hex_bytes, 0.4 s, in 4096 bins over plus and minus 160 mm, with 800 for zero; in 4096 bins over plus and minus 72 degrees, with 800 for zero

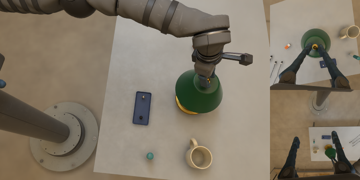R -267 353 71, 0 100 0, -6 0 100, 124. L 241 637 269, 28 96 -6, -48 8 -87, 24. Camera 874, -1 94 34, 100 1 0

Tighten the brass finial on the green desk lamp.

80080080080080080000077F83457A80080080089E
